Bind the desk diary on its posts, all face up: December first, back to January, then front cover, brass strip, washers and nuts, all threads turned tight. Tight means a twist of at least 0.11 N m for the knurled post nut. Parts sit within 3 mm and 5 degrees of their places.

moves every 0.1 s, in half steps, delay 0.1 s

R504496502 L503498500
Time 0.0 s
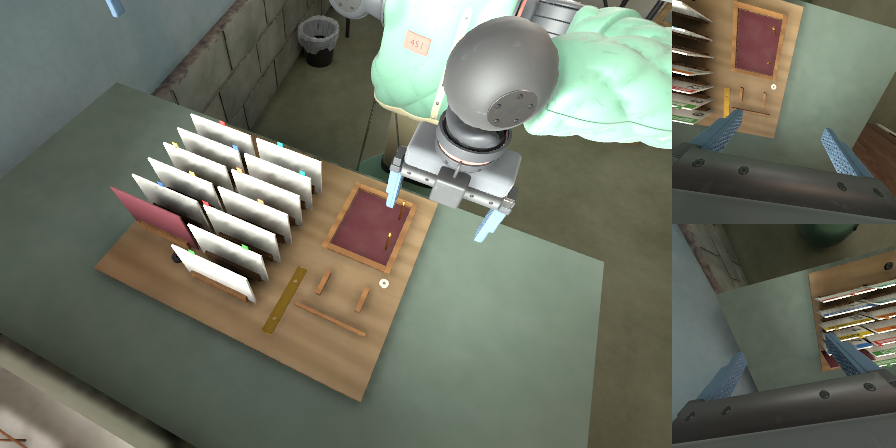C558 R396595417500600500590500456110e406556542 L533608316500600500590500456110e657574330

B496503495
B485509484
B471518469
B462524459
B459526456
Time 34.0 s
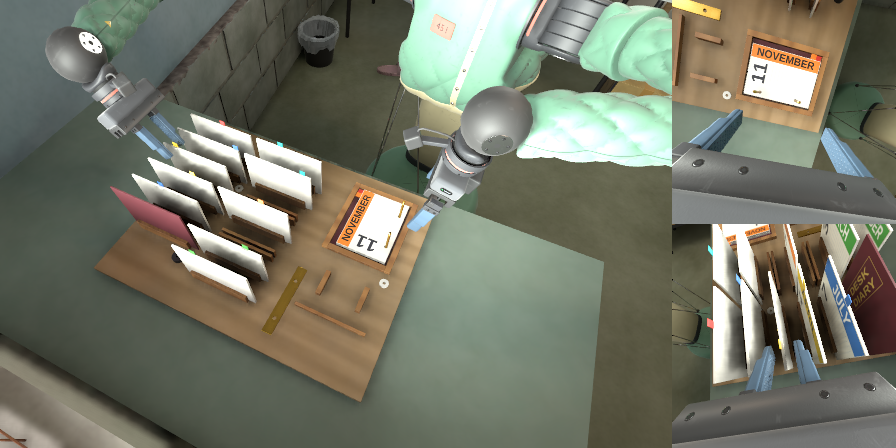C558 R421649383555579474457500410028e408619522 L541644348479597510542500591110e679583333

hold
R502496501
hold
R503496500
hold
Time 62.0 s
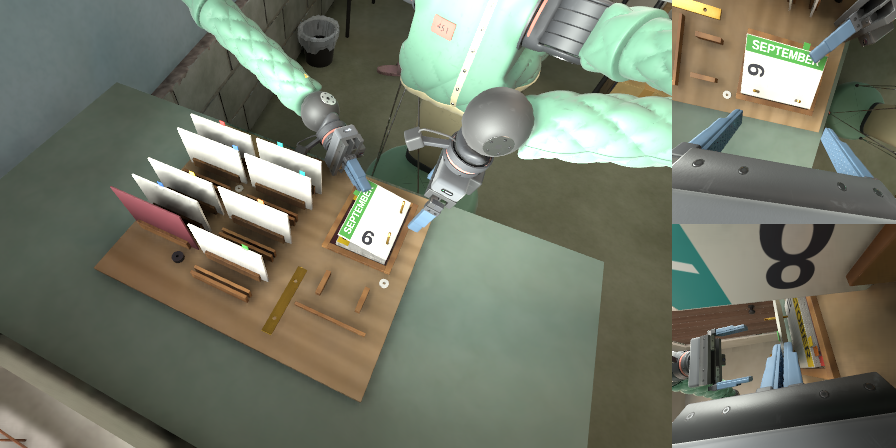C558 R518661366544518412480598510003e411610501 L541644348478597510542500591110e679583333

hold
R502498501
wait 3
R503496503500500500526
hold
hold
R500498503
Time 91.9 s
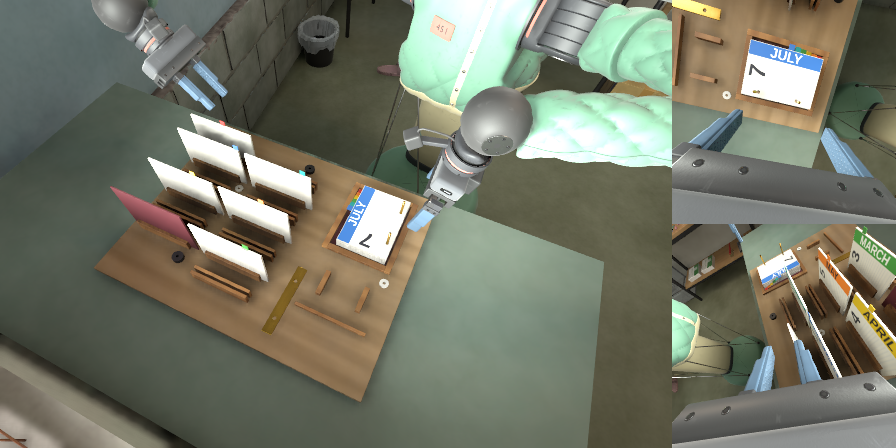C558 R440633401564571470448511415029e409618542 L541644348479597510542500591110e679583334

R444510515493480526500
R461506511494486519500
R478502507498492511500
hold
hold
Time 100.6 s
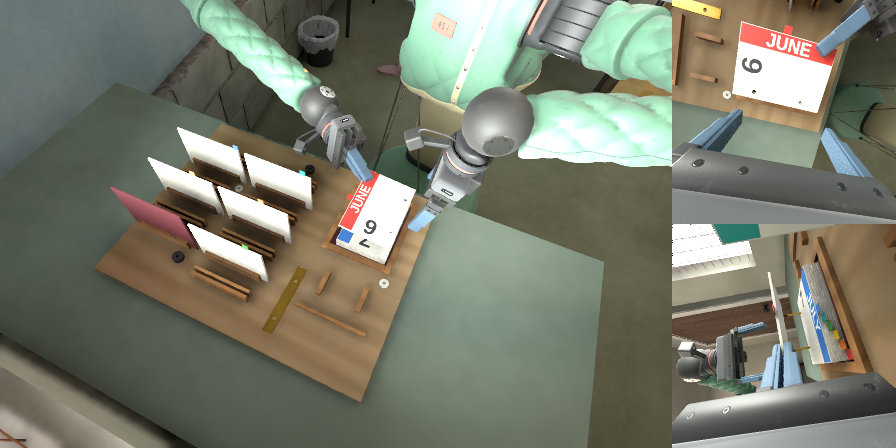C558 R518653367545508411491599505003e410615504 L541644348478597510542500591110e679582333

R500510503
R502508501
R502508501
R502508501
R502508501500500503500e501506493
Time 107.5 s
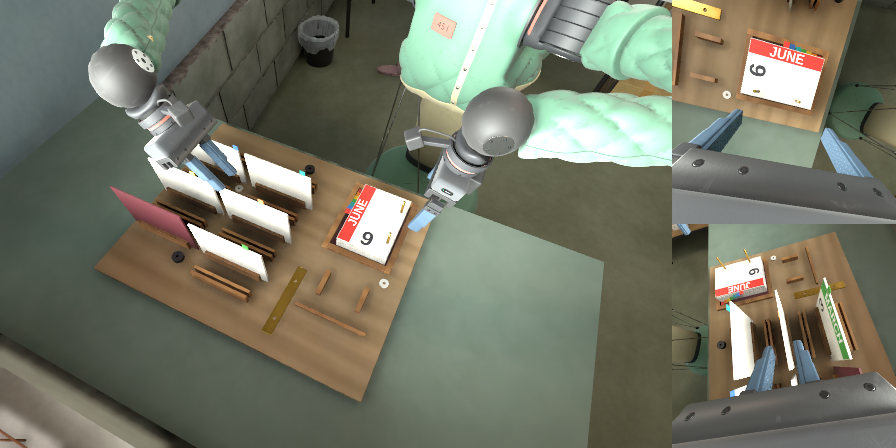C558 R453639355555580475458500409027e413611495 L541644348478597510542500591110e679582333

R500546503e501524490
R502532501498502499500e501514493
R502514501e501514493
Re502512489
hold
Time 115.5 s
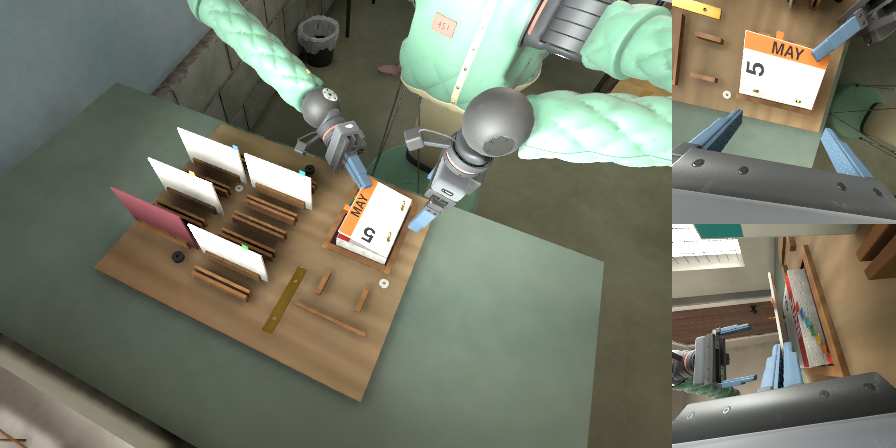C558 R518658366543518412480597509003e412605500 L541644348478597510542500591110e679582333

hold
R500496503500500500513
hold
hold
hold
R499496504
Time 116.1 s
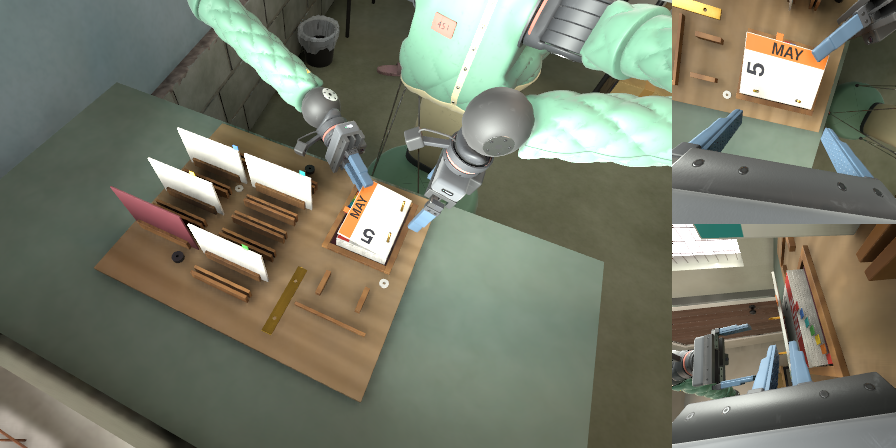C558 R518658366543518412480597510016e412604500 L541644348478597510542500591110e679582333

R491494519
R484492536
R474488554499500502500
R466478563497496503503
R464456551492488512500
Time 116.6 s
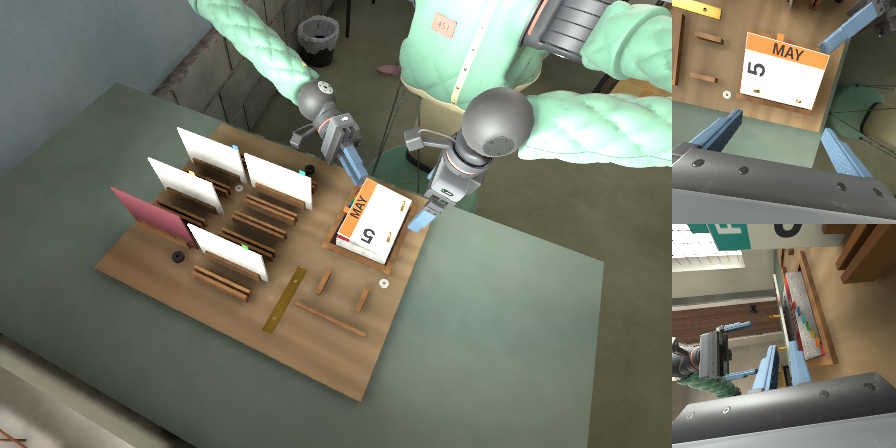C558 R515657373543518412479597510016e410605509 L541644348478597510542500591110e679582333

R464434532487478521506
R464422519485474526500
R464422516485474526500
R464428514483474525500
R461434514483474525504
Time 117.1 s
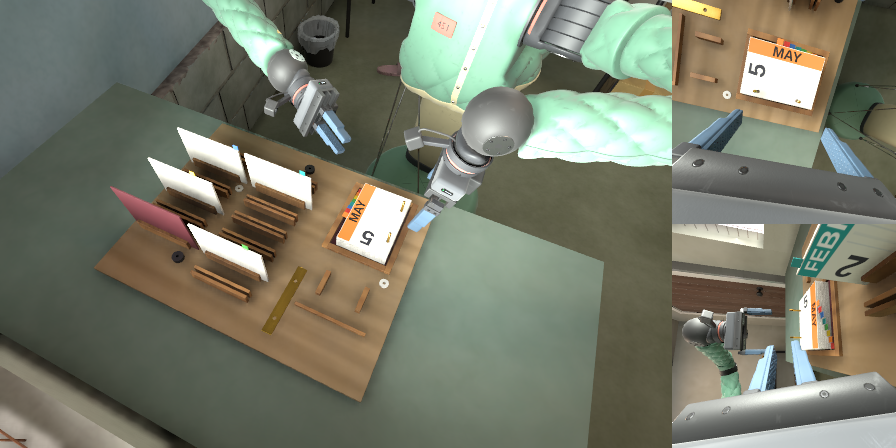C558 R505641382555518419462592494022e409605531 L541644348478597510542500591110e679582333

R454440513485474526500
R454448510487474526500
R449458506487474526500
R446468503488474526500
R440478498488474529500
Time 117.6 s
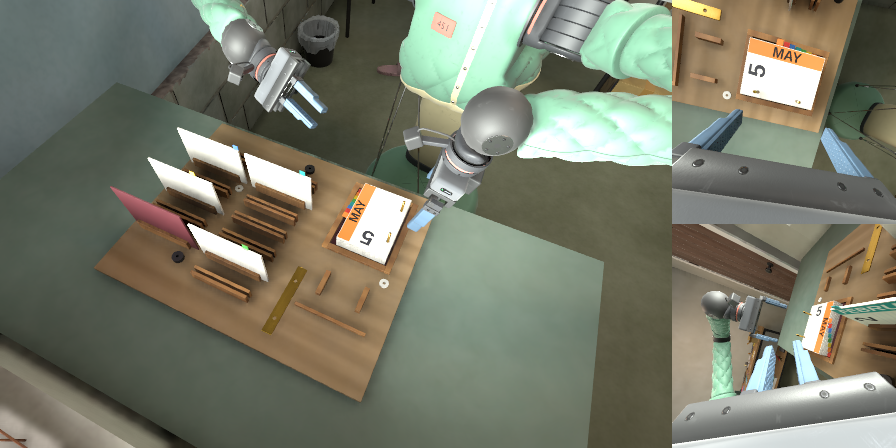C558 R490626384570524432444577469026e408618540 L541644348479597510542500591110e679582333

R436486494488476529503
R433496492491476529500
R427502492491476529500
R424508489492474530500
R423512488492476530500
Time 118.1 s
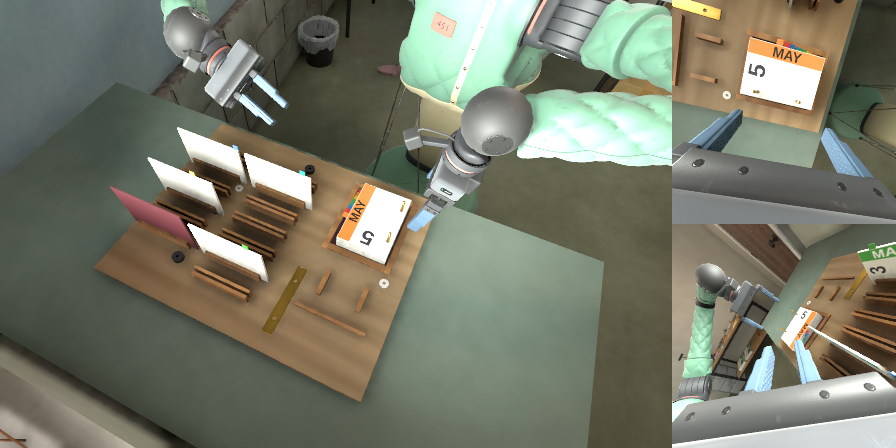C558 R474625383575536445435558450029e408619536 L541644348479597510542500591110e679582333

R421512487492476530500e499492456
R423512488492476530500
R424510486492476530500
R421512487492476530500
R420510485491476532500
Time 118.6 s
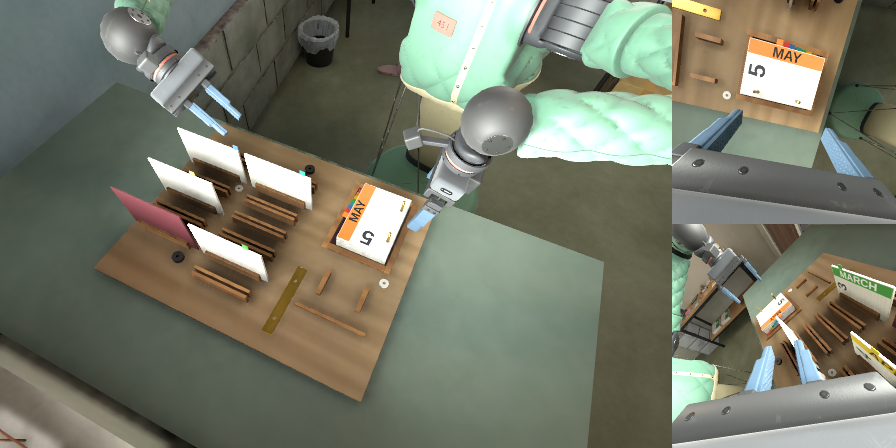C558 R452629379574553459436536432029e408618527 L541644348479597510542500591110e679581333

R418510487492476533500
R421510487494478532500
R418510487491476532500e505486446
R421510487492476530500e507486447
R426510488493478529500e507488447
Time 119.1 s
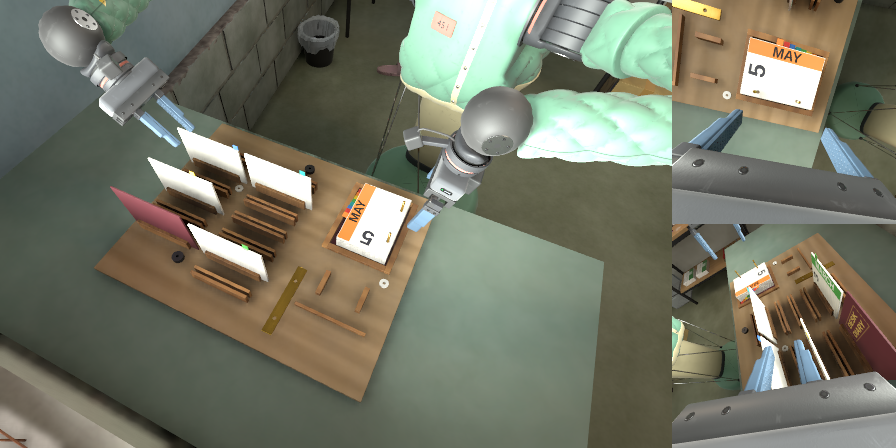C558 R430633375565570469446513417029e409615517 L541644348479597510542500591110e679582333

R441506488493484523500
R461504493494490516500
R481500497498494509500
hold
hold
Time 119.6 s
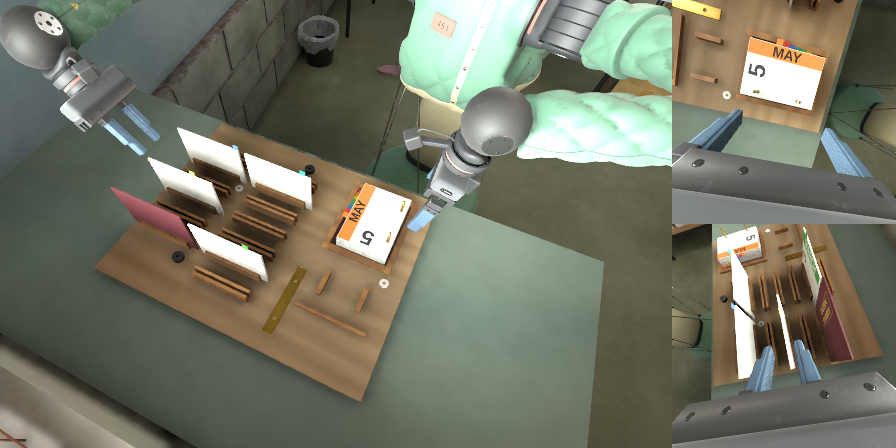C558 R416635373556579474457500410029e409613510 L541644348479597510542500591110e679582333

hold
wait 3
R504498501
hold
hold
hold
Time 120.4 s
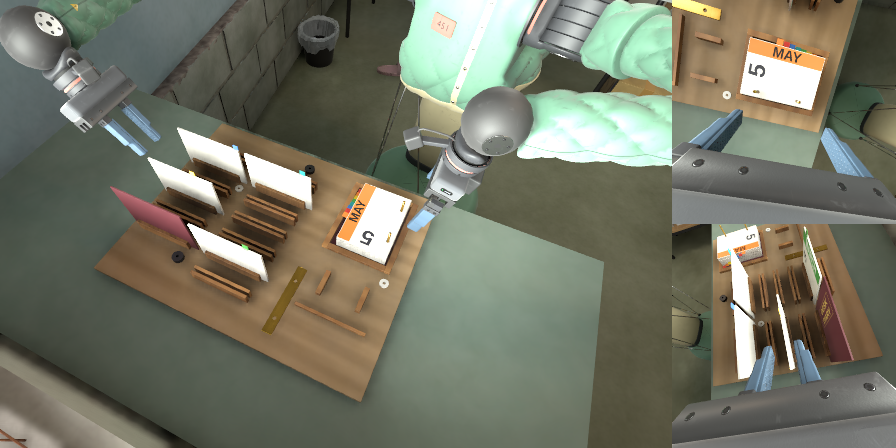C558 R416635373556579474457500410029e409613510 L541644348479597510542500591110e679582333

R502510501 Le489510498
R502526501
R502544501
R503548500499500502500
R502546501
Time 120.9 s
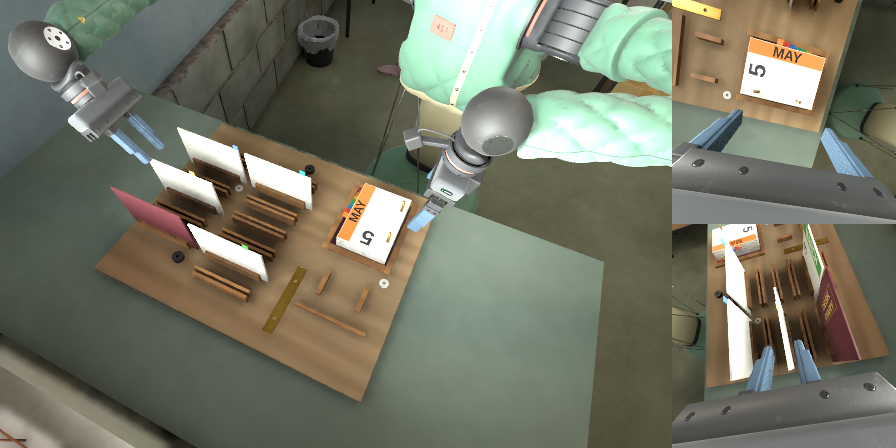C558 R416642373556579474457500410029e409616510 L541643348479597510542500591110e679583334

R502534501
R502516501
hold
hold
R503496503502500501471
hold
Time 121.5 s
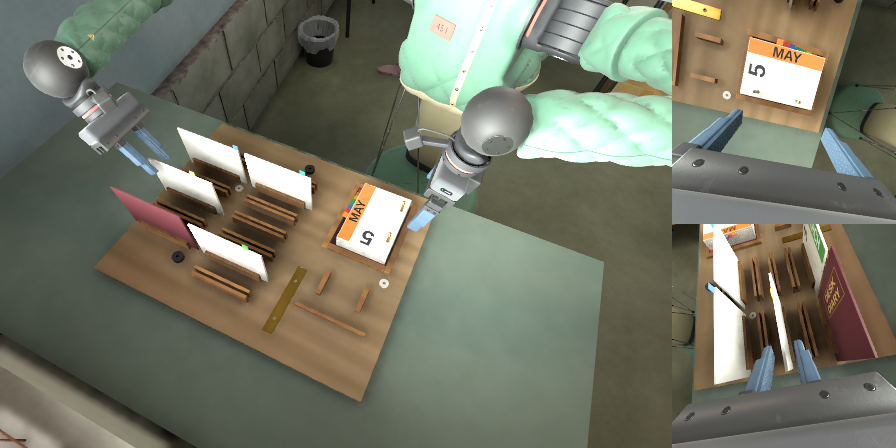C558 R416649373555579474457500410029e409620511 L541644348479597510542500591110e679582334

hold
hold
hold
hold
R502478501
R502456501
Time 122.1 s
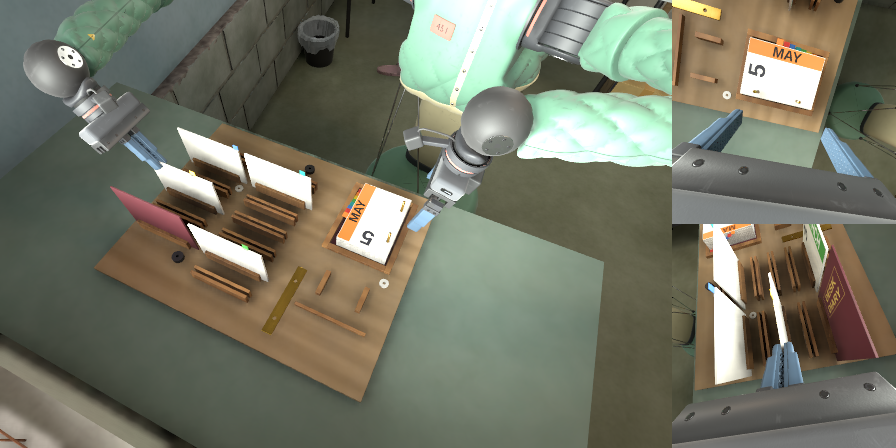C558 R416649373555580474457500410003e409619511 L541644348479597510542500591110e679582334

R503428500501502496500e504474474
R506410500502506491500e506468476
R510392501502510489500
R516388500505514486500
R528392501507518480500
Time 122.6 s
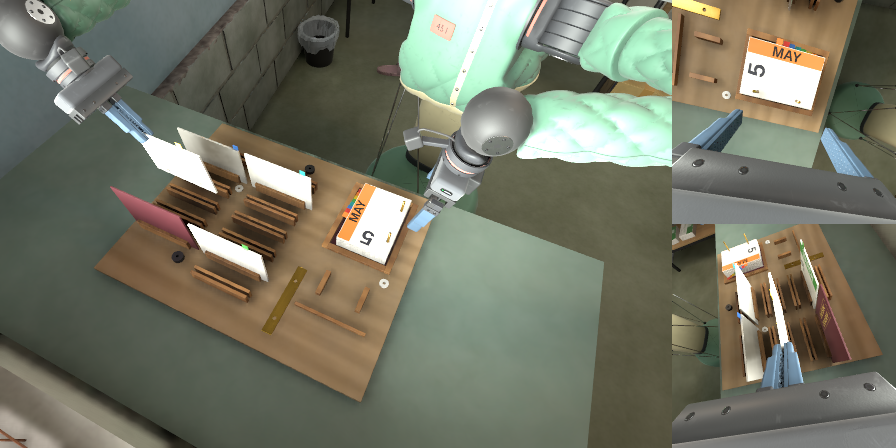C558 R417624373559576472451506413003e410610509 L541644348479597510542500591110e679582334

R543408503510520474500
R554434505509522471500e502490501
R565460504511524470500
R573488505511526470500
R577502506509526471500
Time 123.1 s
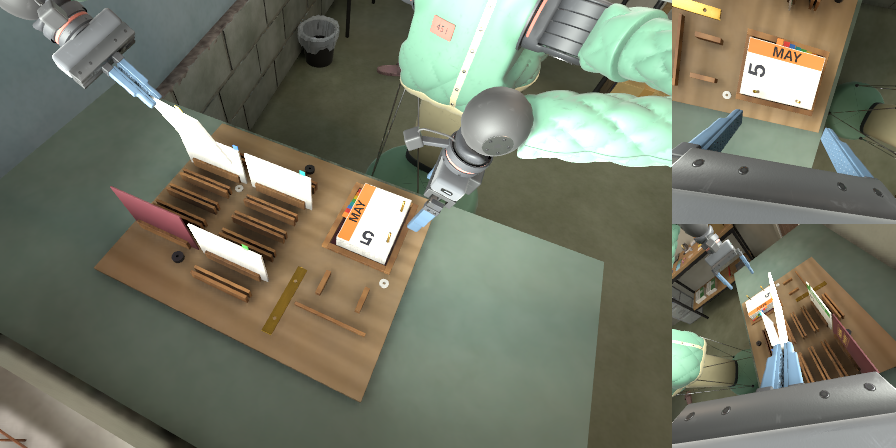C558 R430610373569564466440526425003e410607512 L541644348479597510542500591110e679583334

R576512508509524471500
R577516506509524471500
R578518505509524468500
R578518505509524468500e497522524
R577518506511524470500
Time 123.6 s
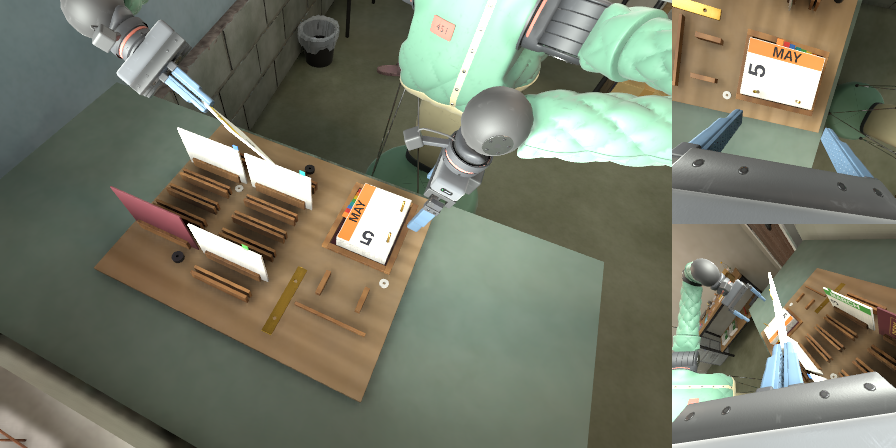C558 R452614374576546453435552445003e408614524 L541644348479597510542500591110e679583334

R577516506509524471500
R575516505509524471500
R575518505509524471500
R575518505509524471500
R575518505509524471500
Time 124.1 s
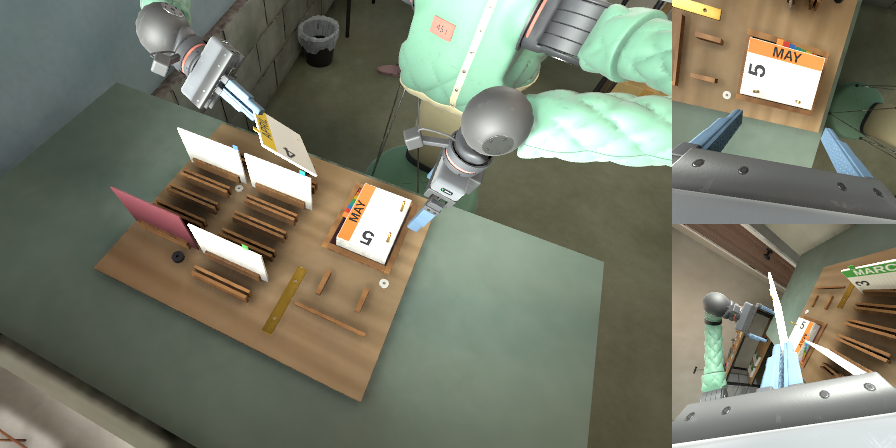C558 R470619375574532441440571463003e408618531 L541644348479597510542500591110e679583334

R575516505509524471500
R573516505509524471500
R574520504511524470500
R574524501511524470500
R575532497511524472500
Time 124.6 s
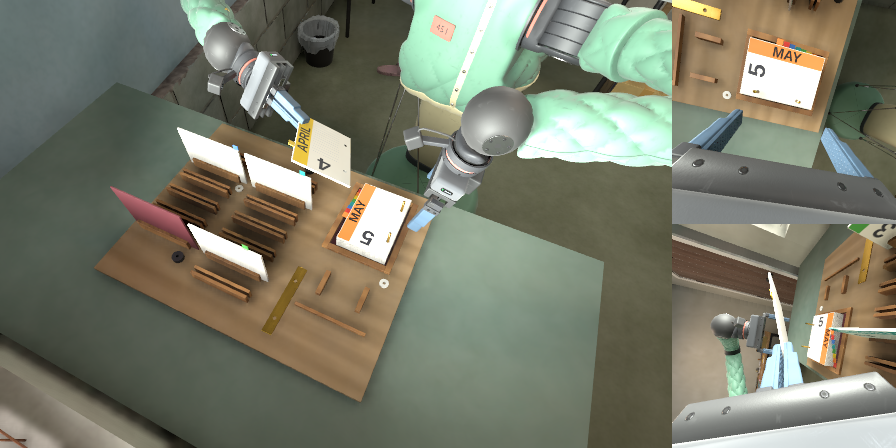C558 R491625376565518426458589484003e408617534 L541644348479597510542500591110e679583334

R577540491511526472500
R578548484509526471500
R578556478509524471500
R572564473510522474500e504498405
R562564469509520478500e506522399
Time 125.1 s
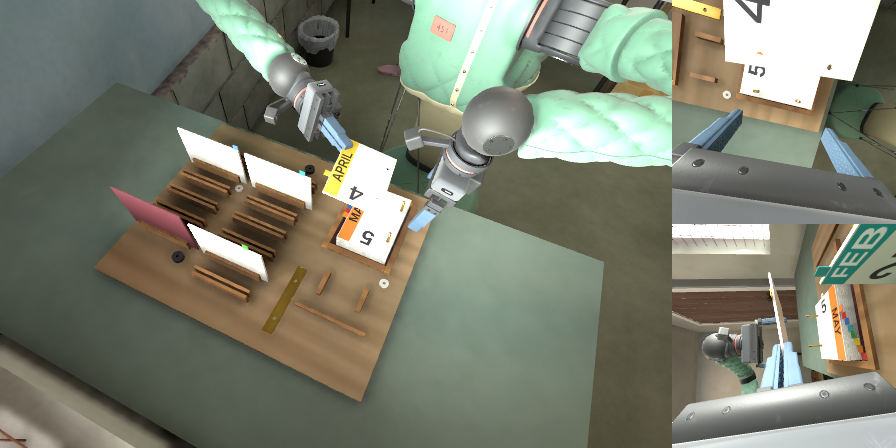C558 R509638372553510416479598499003e409607522 L541644348479597510542500591110e679583334

R549554474507514483500e507530413
R533540484505510488500
R515524495
R506512500
R499506502
